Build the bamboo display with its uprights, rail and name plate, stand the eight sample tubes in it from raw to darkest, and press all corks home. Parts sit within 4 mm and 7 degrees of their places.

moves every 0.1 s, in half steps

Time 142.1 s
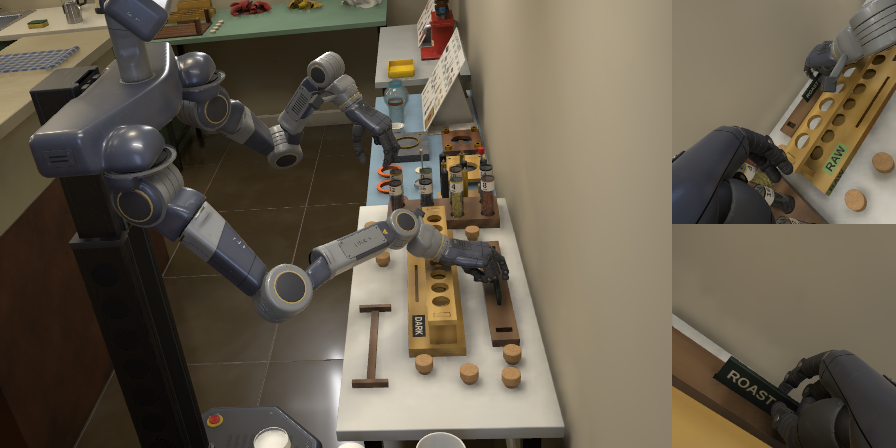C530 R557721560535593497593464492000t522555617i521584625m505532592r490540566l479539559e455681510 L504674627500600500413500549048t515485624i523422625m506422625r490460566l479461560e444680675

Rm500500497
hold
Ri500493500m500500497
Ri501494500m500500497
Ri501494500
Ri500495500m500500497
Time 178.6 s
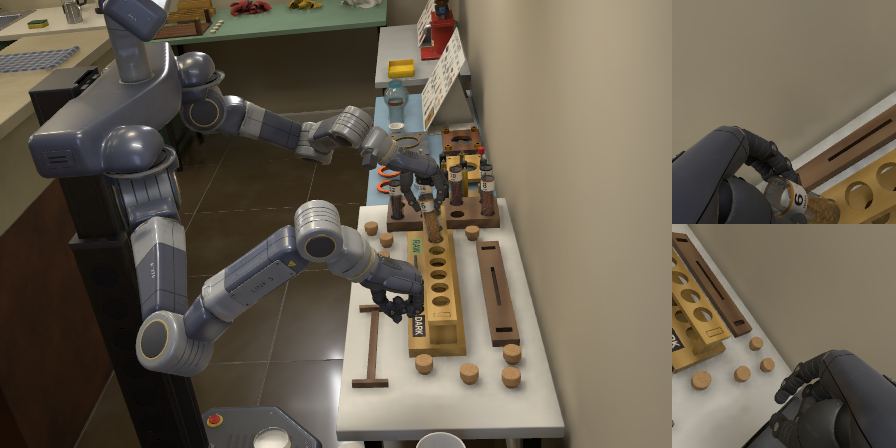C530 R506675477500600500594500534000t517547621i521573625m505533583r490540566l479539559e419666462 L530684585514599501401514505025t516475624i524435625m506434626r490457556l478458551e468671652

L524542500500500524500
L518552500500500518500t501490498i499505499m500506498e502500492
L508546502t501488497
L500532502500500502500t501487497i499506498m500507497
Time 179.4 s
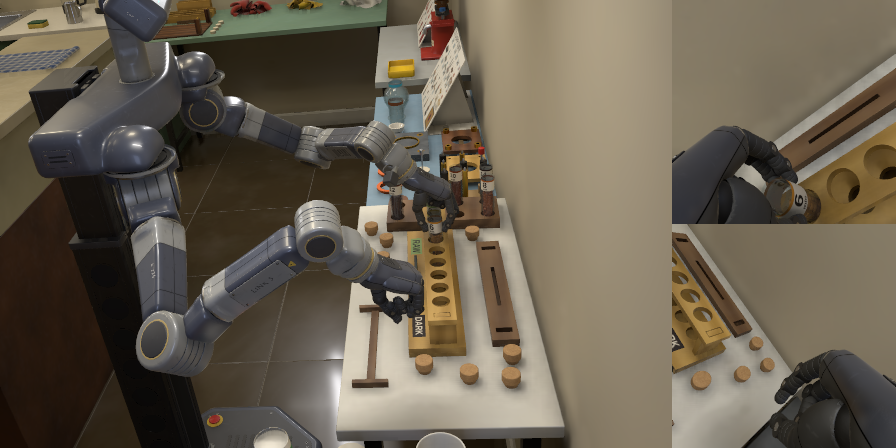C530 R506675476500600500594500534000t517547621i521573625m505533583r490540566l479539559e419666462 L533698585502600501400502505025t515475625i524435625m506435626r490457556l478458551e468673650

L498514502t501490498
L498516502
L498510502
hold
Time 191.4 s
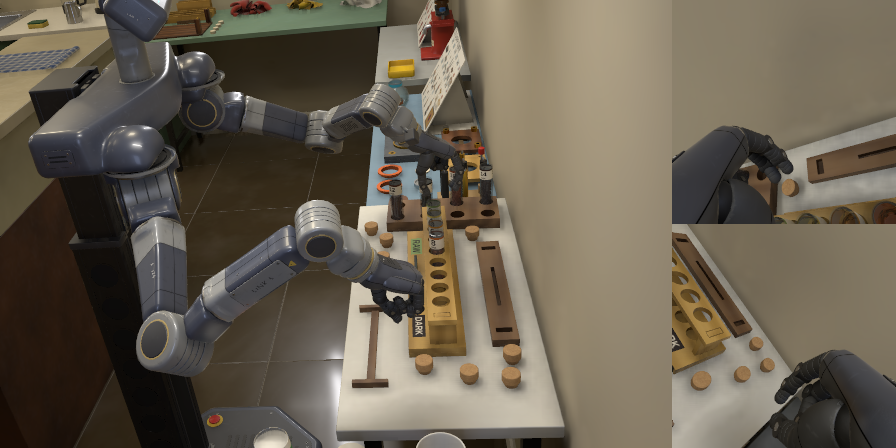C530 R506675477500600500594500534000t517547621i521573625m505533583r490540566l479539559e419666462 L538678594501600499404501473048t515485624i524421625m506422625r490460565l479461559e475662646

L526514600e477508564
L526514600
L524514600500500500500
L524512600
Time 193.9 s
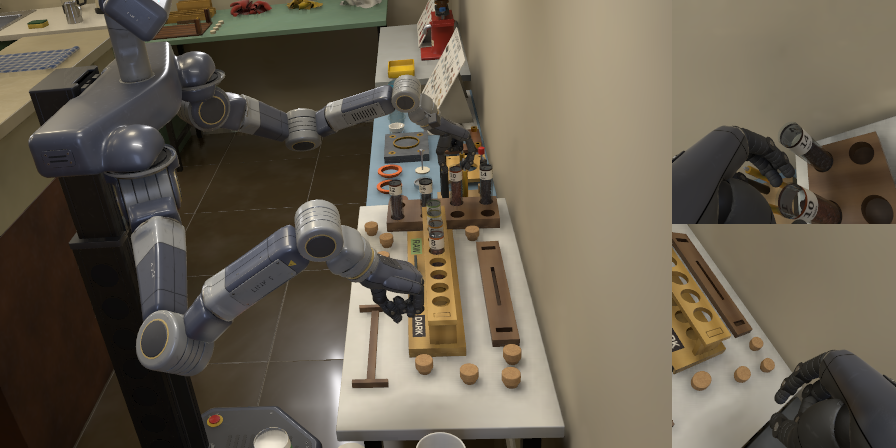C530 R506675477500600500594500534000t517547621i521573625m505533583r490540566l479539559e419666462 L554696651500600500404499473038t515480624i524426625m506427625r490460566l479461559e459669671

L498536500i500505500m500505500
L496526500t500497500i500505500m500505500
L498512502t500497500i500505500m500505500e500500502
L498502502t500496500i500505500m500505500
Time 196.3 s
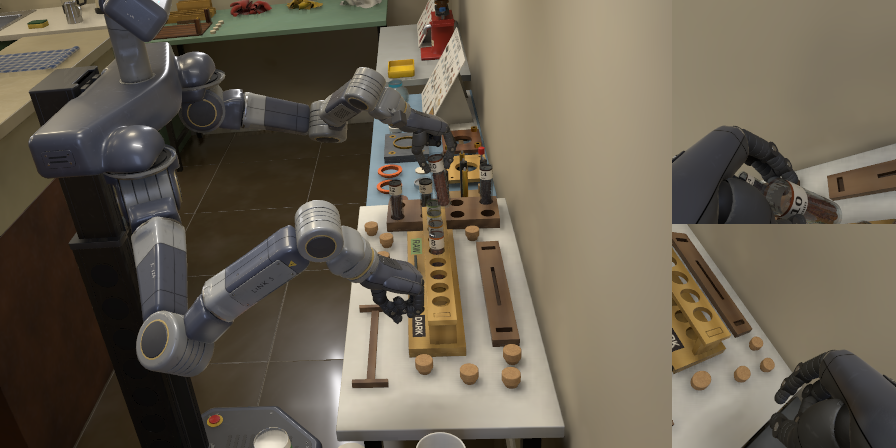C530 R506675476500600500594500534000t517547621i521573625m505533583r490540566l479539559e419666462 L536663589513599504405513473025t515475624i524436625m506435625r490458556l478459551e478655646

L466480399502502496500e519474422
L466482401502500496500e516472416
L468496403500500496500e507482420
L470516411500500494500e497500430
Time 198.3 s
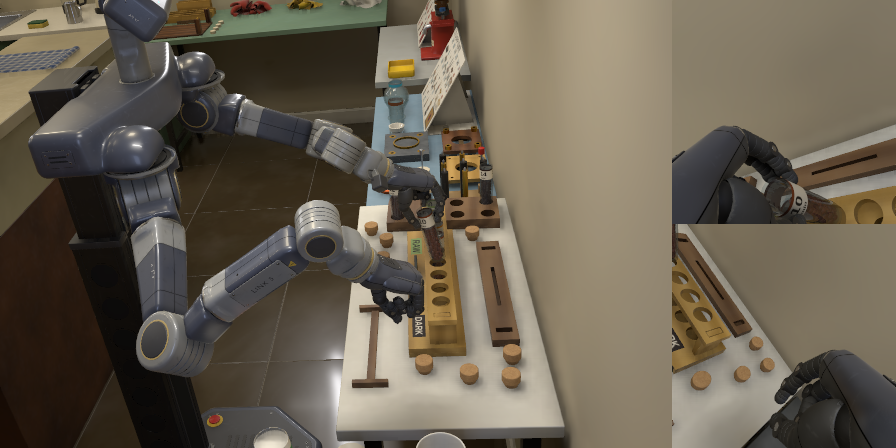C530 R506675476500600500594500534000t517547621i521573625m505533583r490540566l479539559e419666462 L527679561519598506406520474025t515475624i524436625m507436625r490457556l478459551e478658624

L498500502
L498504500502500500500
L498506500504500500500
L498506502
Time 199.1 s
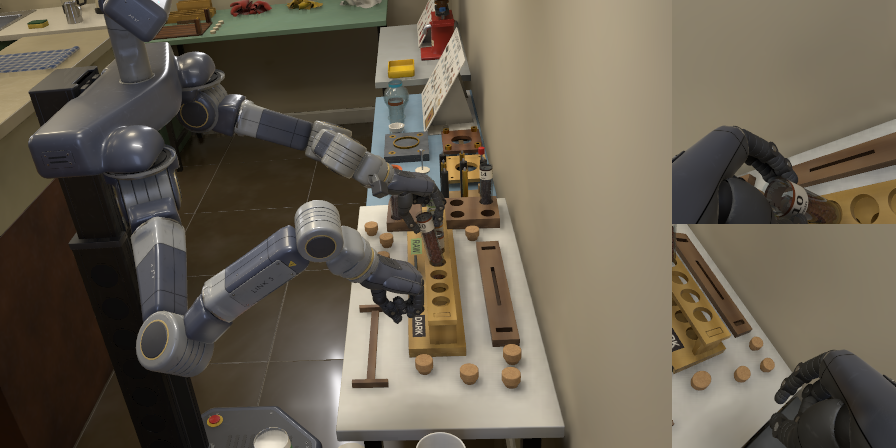C530 R506675477500600500594500534000t517547621i521573625m505533583r490540566l479539559e419666462 L526681560519598507405520474025t516475624i524436625m507436625r490457556l478459551e477659624

L510512506498500512500t500488498m499506498
L522522508494500520500
L526538510492500524500
L522550510494500520500
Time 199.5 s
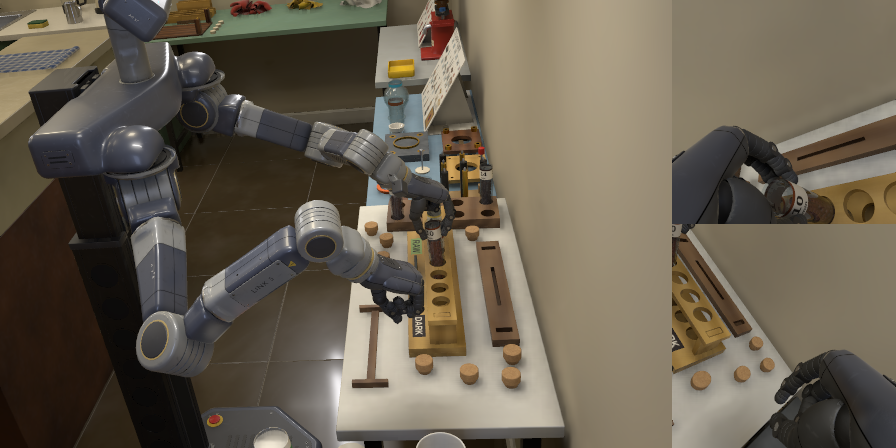C530 R506675476500600500594500534000t517547621i521573625m505533583r490540566l479539559e419666462 L531688561503600503404504473025t516475625i524436625m506436625r490457556l478459551e477660624

L512550506496500514500
L504540504
L498526502
L496514502t499487497
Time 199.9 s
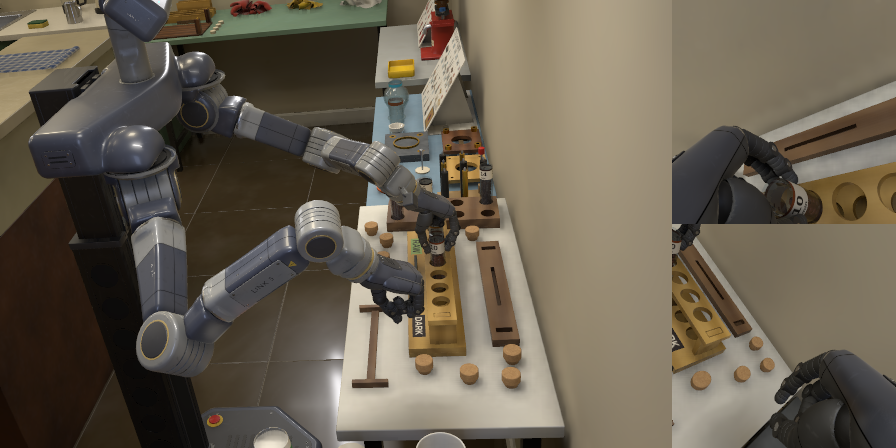C530 R506675476500600500594500534000t517547621i521573625m505533583r490540566l479539559e419666462 L532696562498600501404499473025t516475625i524436625m506436625r490457556l478459551e475664624

L498508502500500498500
L500508502
L498512502e500498502
L498516502
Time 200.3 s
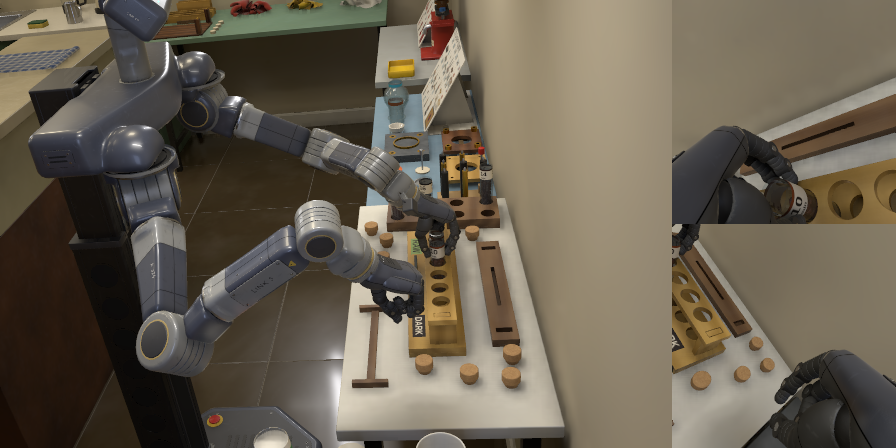C530 R506675476500600500594500534000t517547621i521573625m505533583r490540566l479539559e419666462 L532699562499600502404500473025t515475624i524436625m506436625r490457556l478459551e475664625

L498512504
L498506502
L498500502
hold
hold
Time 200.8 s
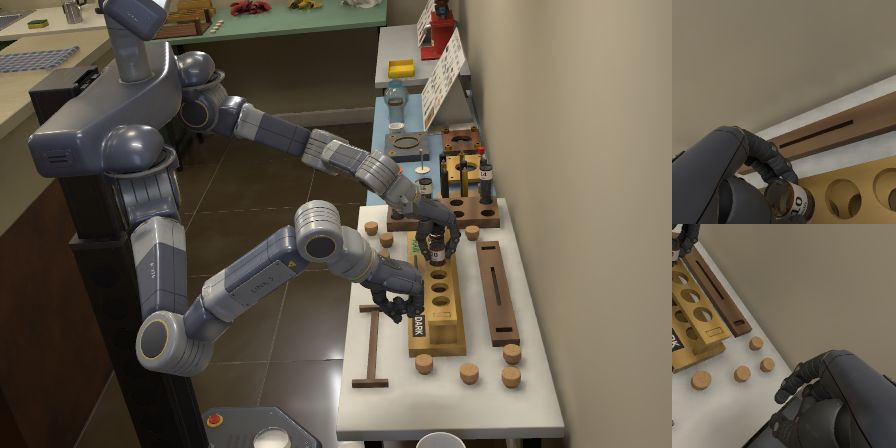C530 R506675476500600500594500534000t517547621i521573625m505533583r490540566l479539559e419666462 L532700562499600502404500473025t515476625i524436626m506435625r490457556l478459551e475665625

L498498502t500494499i500503500m500503499
Lt501500500i500501500m500501500
L498496502t500502500i500499500m500499500
Lt500503500i500497500m500497500
Lt500503500i500496500m500496500
L498492502t500507500i500490500m500491500r500501502l500501502
L498470502t500507500i500489500m500489500r500503503l500501504
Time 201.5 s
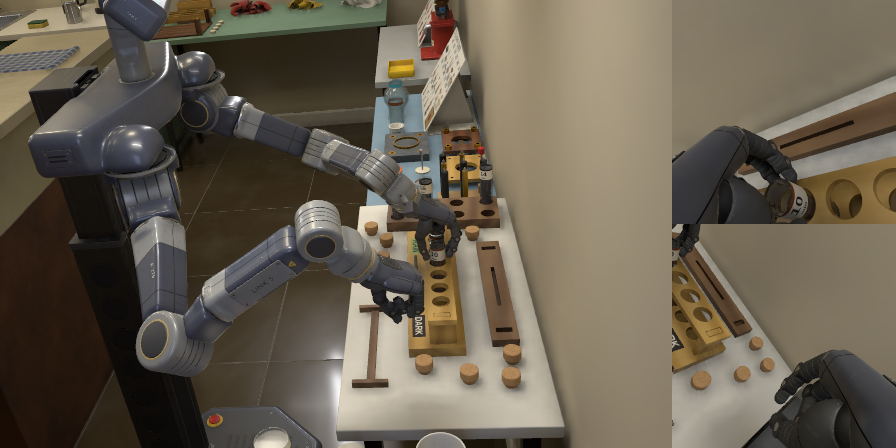C530 R506675476500600500594500534000t517547621i521573625m505533583r490540566l479539559e419666462 L532699562499600502404500473035t515480625i524431626m506431626r490457556l478459551e475664625

L498444502500502500500t500505500r500502506l500501503
L496426506500510500500r500501504l501501505
L494420514500518500500l501501504
L491426538500526500500r500500502l501501504e511478546
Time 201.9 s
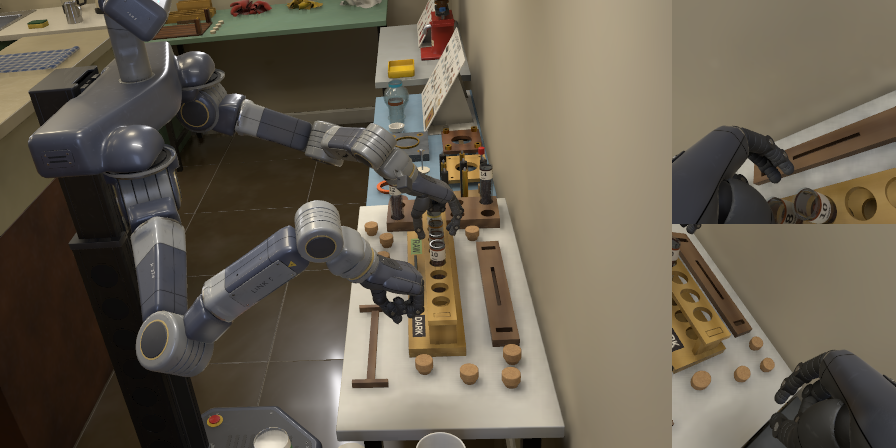C530 R506675476500600500594500534000t517547621i521573625m505533583r490540566l479539559e419666462 L532685563499600502402500480048t515485625i524422626m506422626r490459562l478461557e477659626

L487442564498532500500r500500502l500500502e505492574
L480474588498534500500r500500502l500500502e488516594
L478502600500534502500r500500502e470534601
L478514602500534502500r500500502e456540601
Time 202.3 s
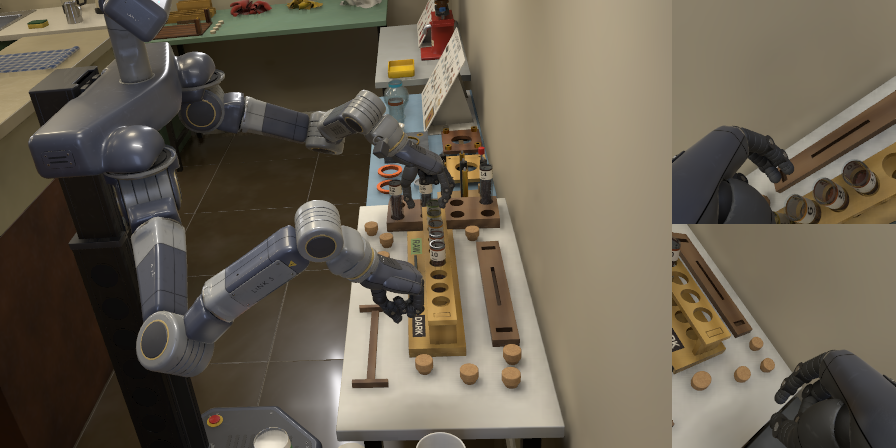C530 R506674477500600500594500534000t517547621i521573625m505533583r490540566l479539559e419666462 L528678580500600501400500506048t515485625i524422626m506422626r490460564l478461560e475662646

L478516600498534500500r500500502e446540595
L476516600498534500500e438538589
L476516602500534500500e433534579
L478516602500534500500e431530569
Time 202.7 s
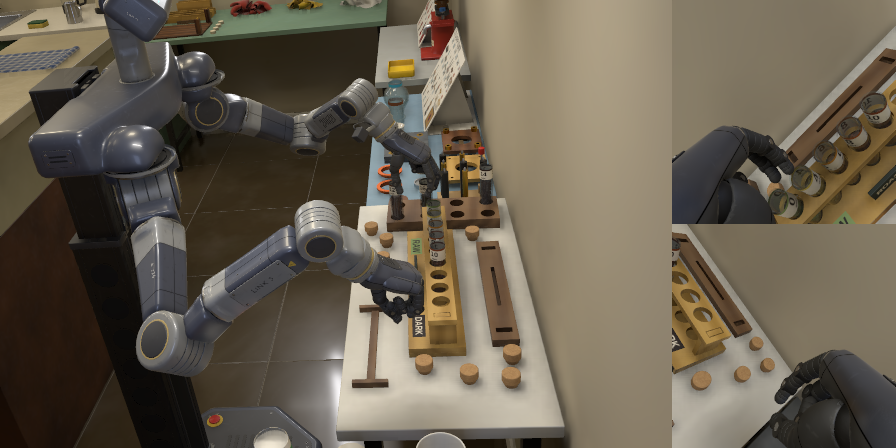C530 R506675477500600500594500534000t517547621i521573625m505533583r490540566l479539559e419666462 L523682602500600501405500532048t515485625i524422626m506422626r490460566l478461560e461671666

L478516602500534502500e431526559
L478516602500534502500e431522551
L478516600500534500500e435516543
L478516598500532500500
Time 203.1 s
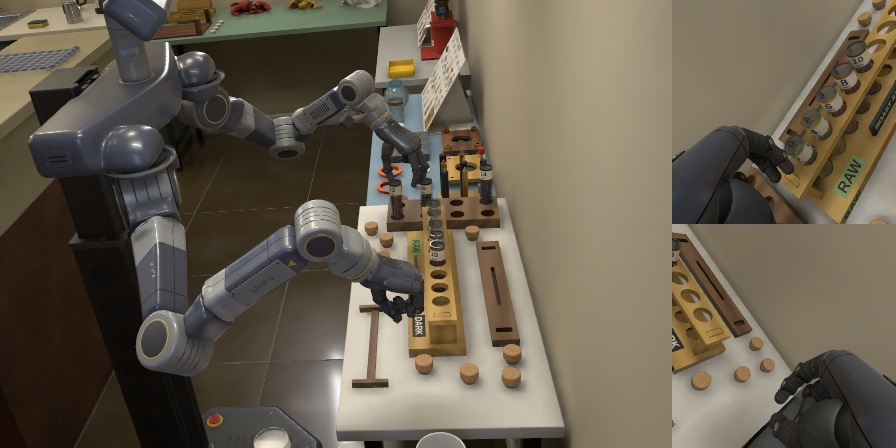C530 R506675477500600500594500534000t517547621i521573625m505533583r490540566l479539559e419666462 L519686624500600500416500555048t515485625i524422626m506422626r490460566l478461560e445676678

L480514590500530500500
L485510572500524500500
L489508550500518500500
L494504526
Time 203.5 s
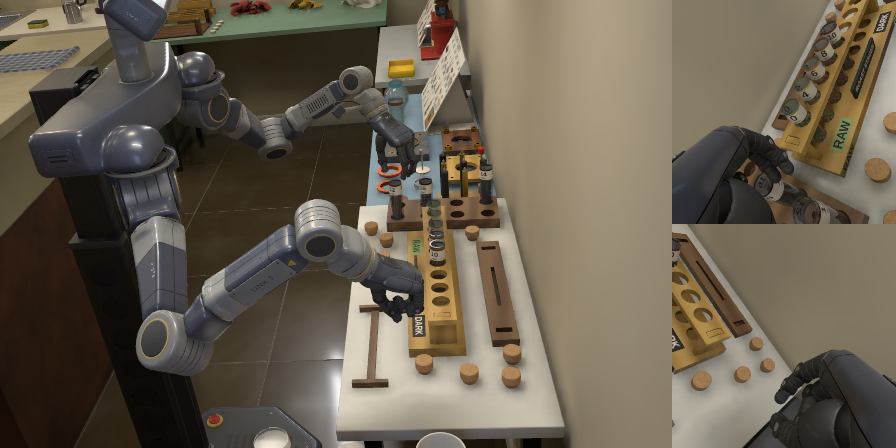C530 R506674477500600500594500534000t517547621i521573625m505533583r490540566l479539559e419666462 L516688640501600500428501569048t515485625i524422626m506422626r490460566l478461560e437678682

hold
hold
hold
hold
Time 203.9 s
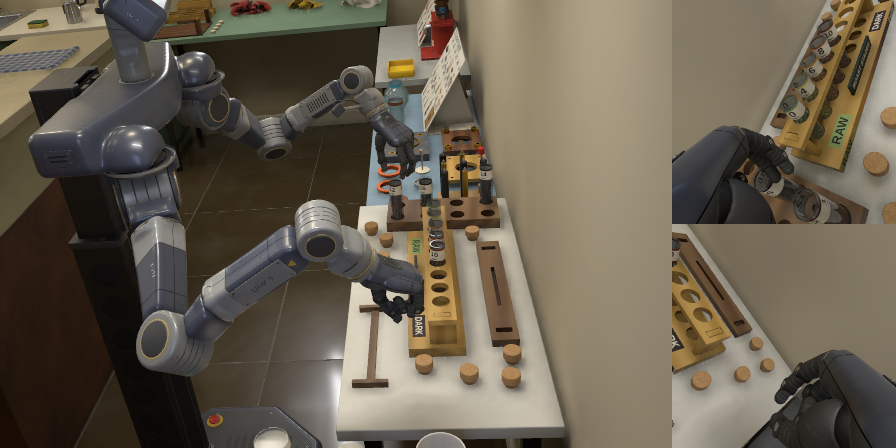C530 R506675477500600500594500534000t517547621i521573625m505533583r490540566l479539559e419666462 L515689641500600500429500570048t515485625i524422626m506422626r490460566l478461560e437678682

hold
L498500498
hold
hold
hold
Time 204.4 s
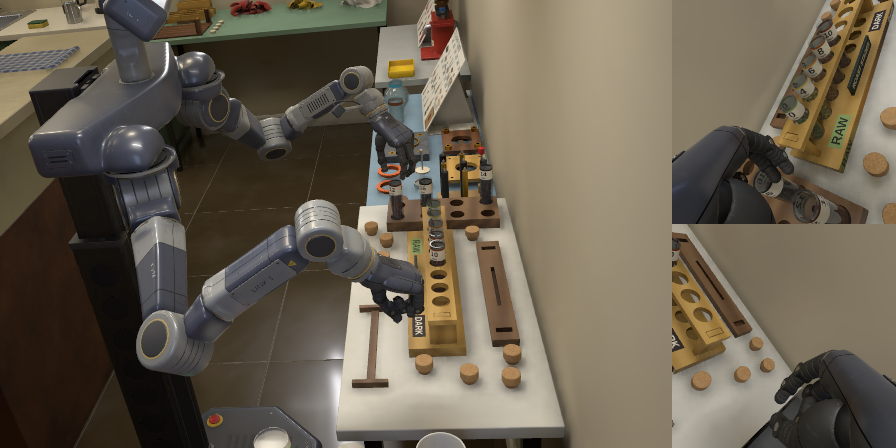C530 R506675477500600500594500534000t517547621i521573625m505533583r490540566l479539559e419666462 L515689641500600500429500570048t515485625i524422626m506422626r490460566l478461560e437678682

L496518500t500494500i500506500m500505500
L496536500
L496544500500502500500i500506500m500505500
L496544500t500495500i500507500m500505500e484514494
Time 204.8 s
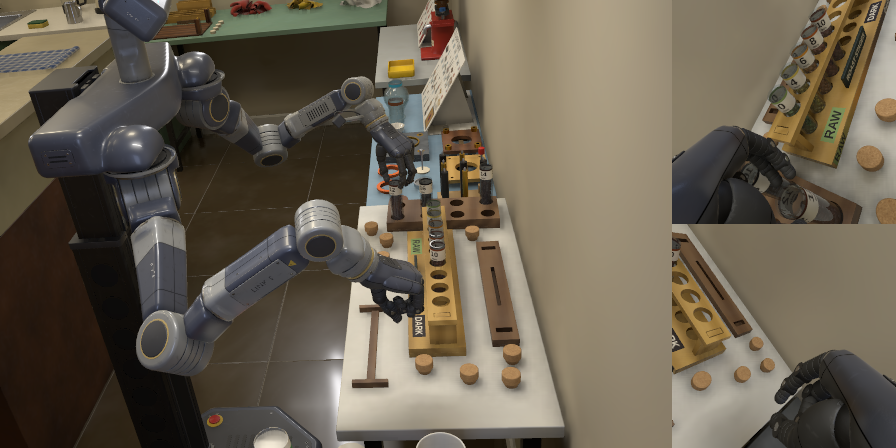C530 R506675477500600500594500534000t517547621i521573625m505533583r490540566l479539559e419666462 L515697640500600500429500571037t515480625i524428626m506427626r490460566l478461560e434681680

L498536500t500495500i500507500m500505500
L498526502t500495500i500507500m500505500
Lt500495500i500507500m500506500
L498502500t500499500i499502500m501505500
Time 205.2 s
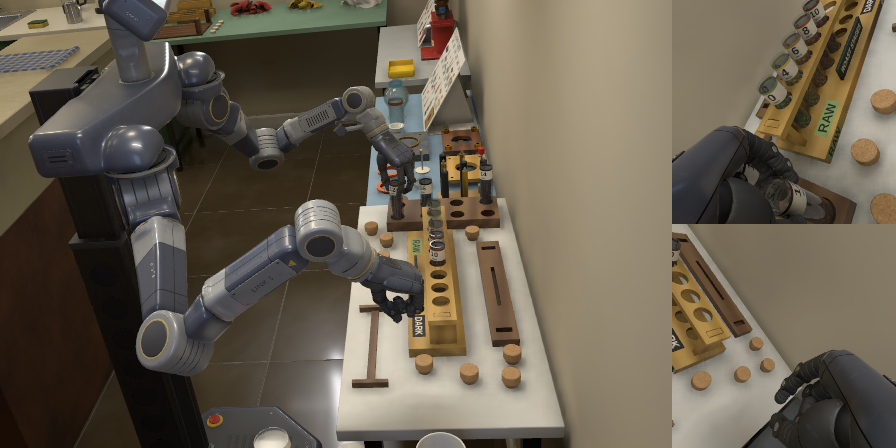C530 R506675477500600500594500534000t517547621i521573625m505533583r490540566l479539559e419666462 L515701641500600500429500571027t515476625i525435626m506433626r490460566l478461560e432683679

L498500500i499501499m501506499
Lt501494499i499504499m500501499
Lt501489498i499507499m500502499r500500499l501500498
L498494502t501487497r500500497l501500497
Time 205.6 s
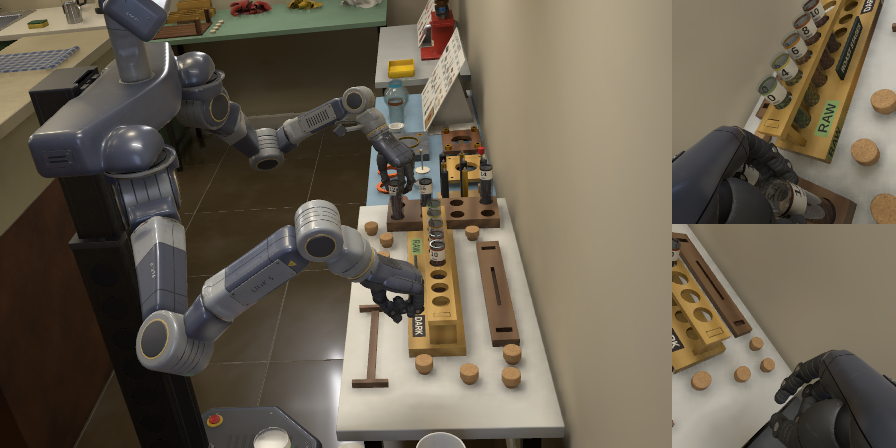C530 R506675477500600500594500534000t517547621i521573625m505533583r490540566l479539559e419666462 L515701640500600500429500571025t515475625i524436626m506434625r490460565l479461559e432683679

L498470502i499507498m500504498
L498442500r500500497l501500497
L498420498498500500500t501490498r500500497
L500406490496498498500l501500498
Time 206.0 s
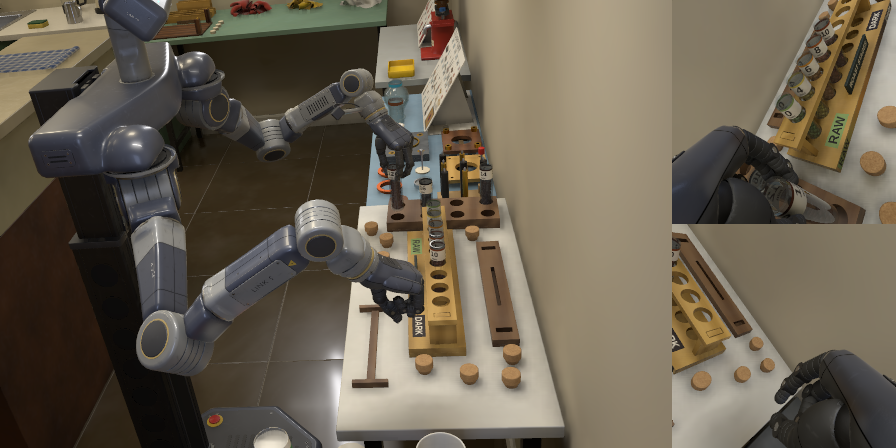C530 R506675477500600500594500534000t517547621i521573625m505533583r490540566l479539559e419666462 L515688640501600499429501570025t515475625i524436626m506434625r490460561l479461556e436678682

L503408468496498496500t501489498r500500497l500500498e544456513
L505422444496500496500l500500498e548458503
L507444422496500496500t501488497i499507498r500499497l500500498e552468489
L510464406496500496500l500499498e552478477
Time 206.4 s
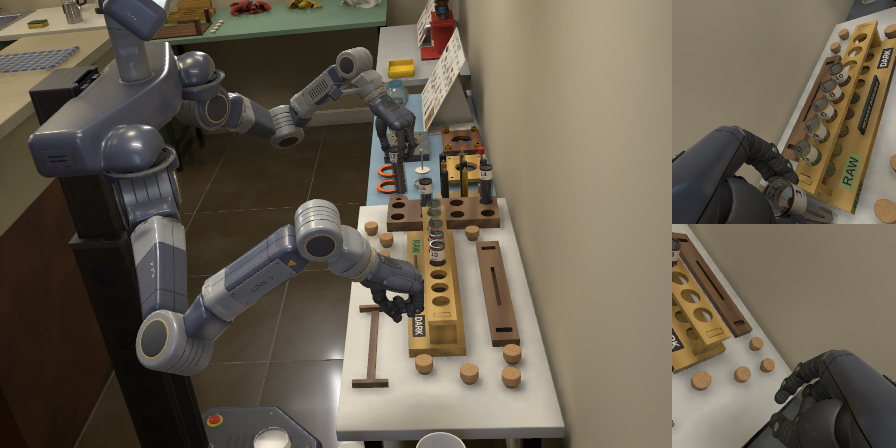C530 R506675477500600500594500534000t517547621i521573625m505533583r490540566l479539559e419666462 L517673626504600497429505570025t515475625i524436626m506434625r490460558l479461553e446670683

L510476400496500496500r500499498e553484469
L510478400496498496500t501488497l500499499e553484463
L510478400496498496500m499505499r500499499l500499499e553482461
L510478400496500496500t501487497i499508498e553480457
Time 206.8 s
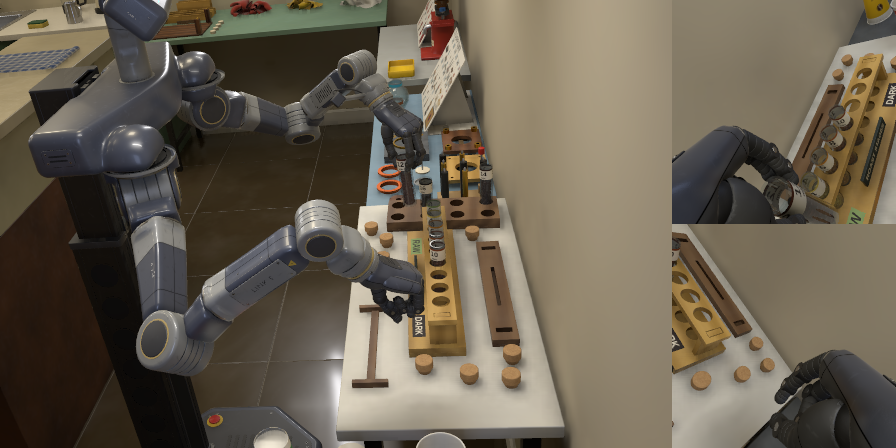C530 R506675477500600500594500534000t517547621i521573625m505533583r490540566l479539559e419666462 L520668603506600494428509569024t515475624i524436626m506434625r490459557l478459552e458666675

L510480402496500496500r499499499l500499499e553478449
L512480402496498496500t502487497r499499499e549478447
L512478402494498494500e545478443
L510478400r500499499e543476439
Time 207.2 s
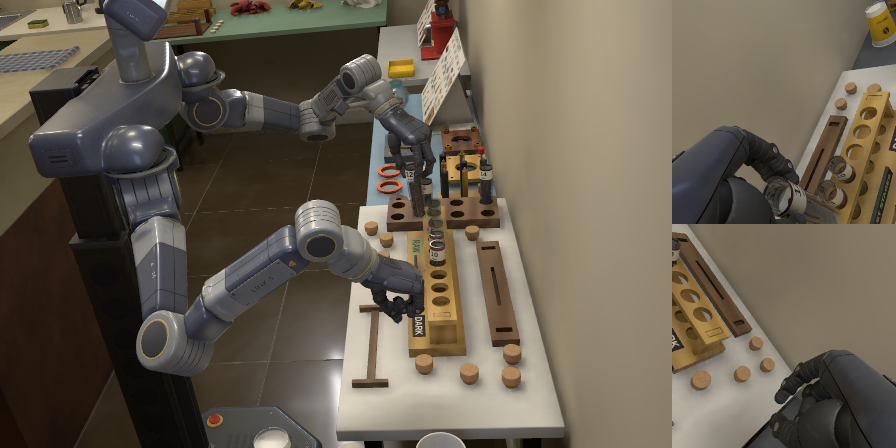C530 R506675477500600500594500534000t517547621i521573625m505533583r490540566l479539559e419666462 L523663581509599491428513568024t515475624i525437626m506434625r490458556l478458551e469660663

L510480400496500496500e541472435
L510482402496500494500e535474435
L510498408496498494500e525486436
L507522420494498496500e513502446
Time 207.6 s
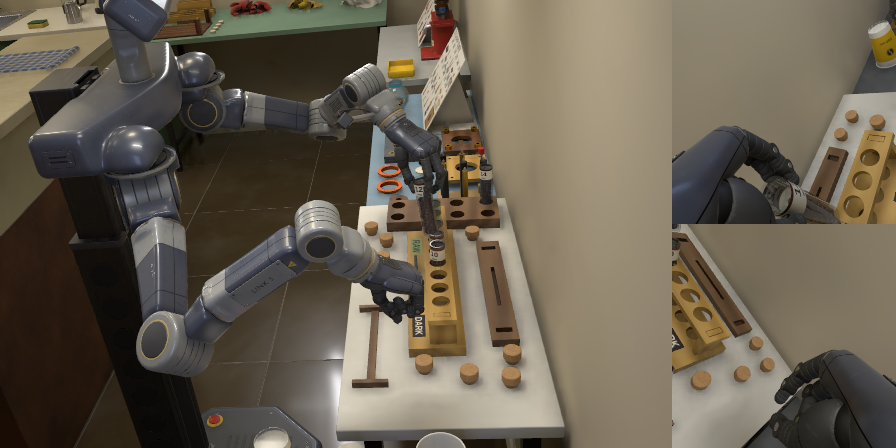C530 R506675476500600500594500534000t517547621i521573625m505533583r490540566l479539559e419666462 L526662559512599489428516567024t515475624i525437626m506435625r490457556l478458551e477655648

L503554446494500496500
L500576476496500496500
L498570496496500496500
L498550502
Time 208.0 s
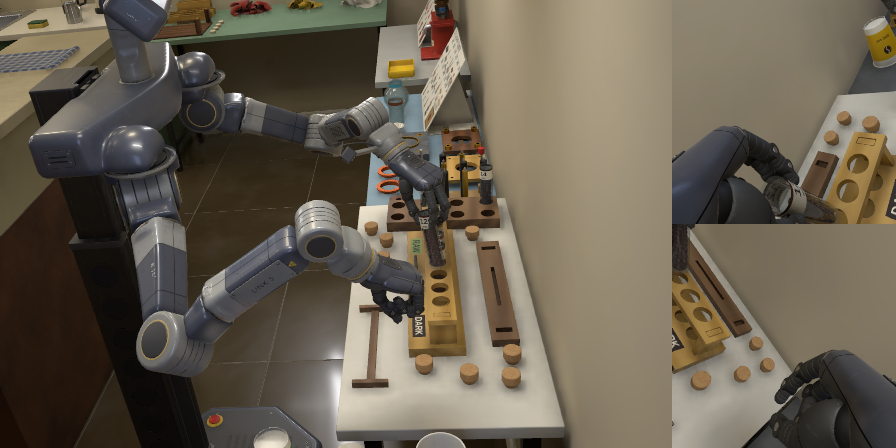C530 R506675477500600500594500534000t517547621i521573625m505533583r490540566l479539559e419666462 L526677553514598486429520567024t515475624i525437626m506435625r490457556l478458551e475663645

L498526502
hold
hold
L498498504
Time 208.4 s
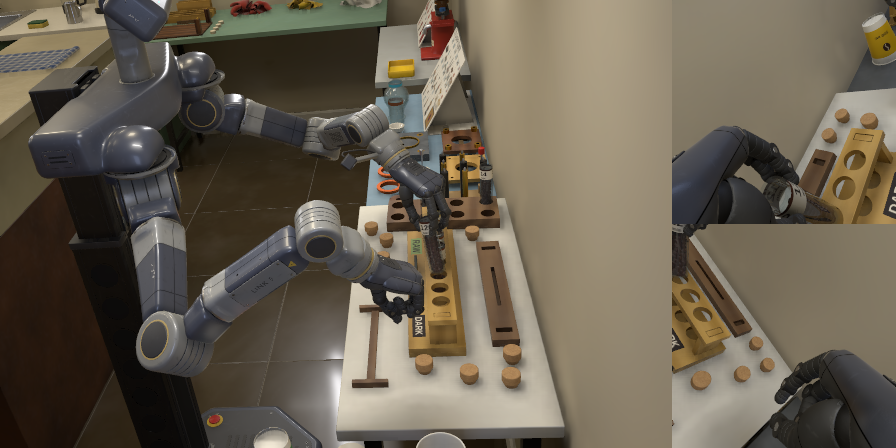C530 R506675476500600500594500534000t517547621i521573625m505533583r490540566l479539559e419666462 L527679553515598486429520567024t515475624i525437626m506435625r490457556l478458551e473665645

hold
hold
L498498504
L498498504
hold
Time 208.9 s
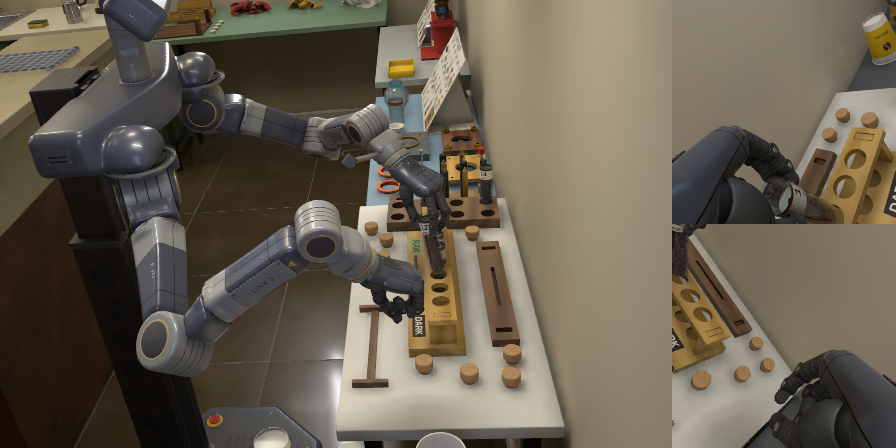C530 R506675476500600500594500534000t517547621i521573625m505533583r490540566l479539559e419666462 L527679554514598486429520567024t515475624i525437626m506435625r490457556l478458551e473665645

hold
L496502502498498498500
L496506502
L496506502498498498500
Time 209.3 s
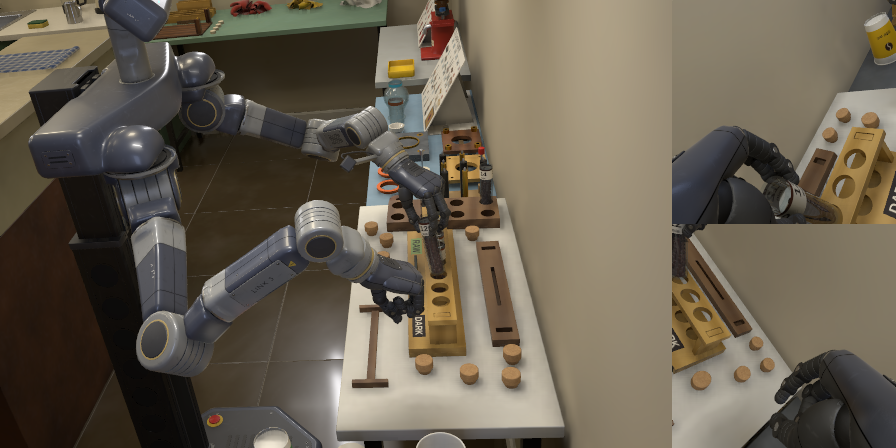C530 R506675476500600500594500534000t517547621i521573625m505533583r490540566l479539559e419666462 L526680554515598485428522566024t515475624i525437626m506435625r490457556l478458551e473666646

L498506504
L496504506
L494502506
L498504502502500502500
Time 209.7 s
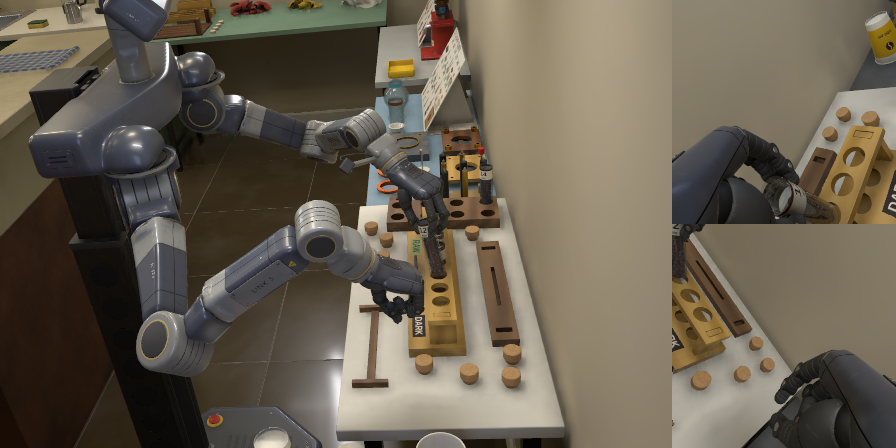C530 R506675477500600500594500534000t517547621i521573625m505533583r490540566l479539559e419666462 L526681554516598485428522566024t515475624i525437626m506435625r490457556l478458551e472668646

L504508496506500506500
L512518488512500514500
L518530482516500518500
L516542484516500516500e519474460
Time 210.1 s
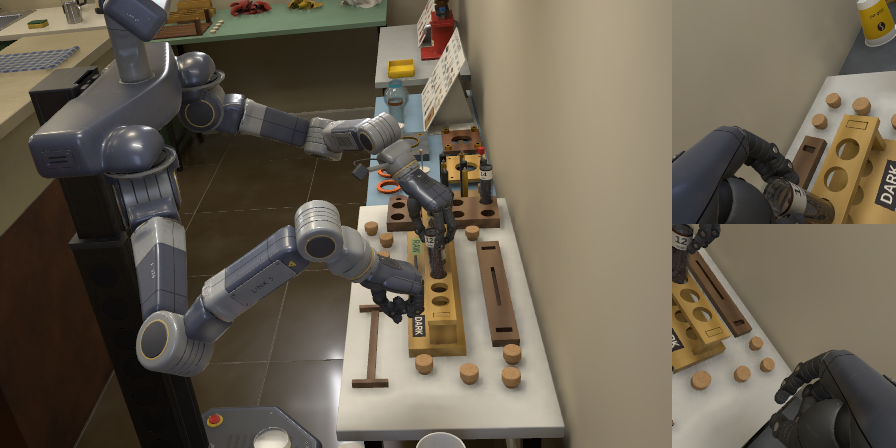C530 R506675476500600500594500534000t517547621i521573625m505533583r490540566l479539559e419666462 L529687551505600494426507567024t515475624i525437626m506435625r490457556l478458551e475664640

L512550490512500512500e511486468
L506544496506502506500
L498532500
L496520504
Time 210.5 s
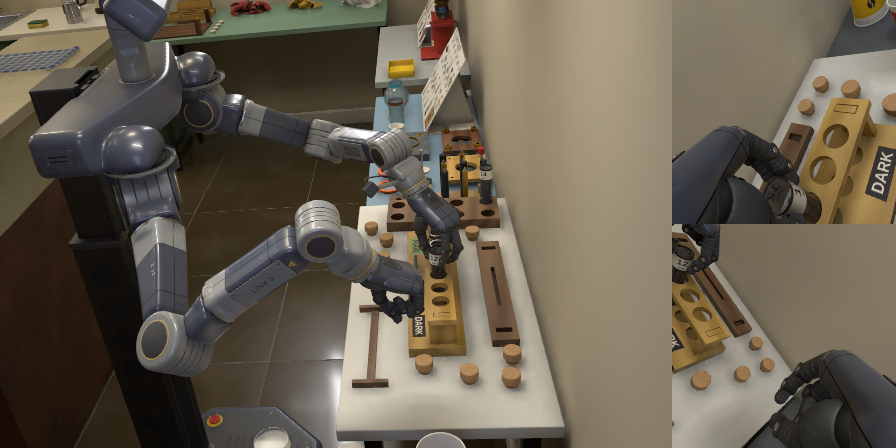C530 R506675477500600500594500534000t517547621i521573625m505533583r490540566l479539559e419666462 L530696550500600499427501568024t515475624i525437626m506435625r490457556l478458551e476663636

L498512504
L500508502
L498510502
L498514502
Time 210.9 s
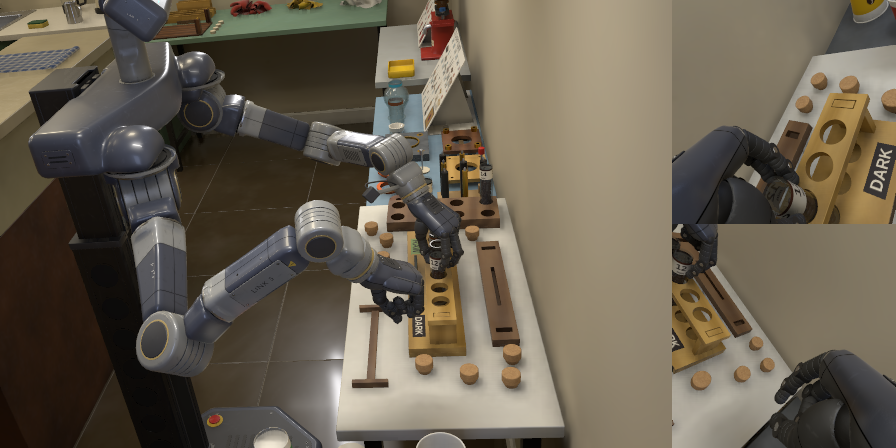C530 R506675476500600500594500534000t517547621i521573625m505533583r490540566l479539559e419666462 L530699550501600499427501568024t515475624i525437626m506435625r490457556l478458551e475665637

L498516502
hold
L498500502
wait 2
Lt500493499i499504499m500503499
Lt501500500i500501500m500501500
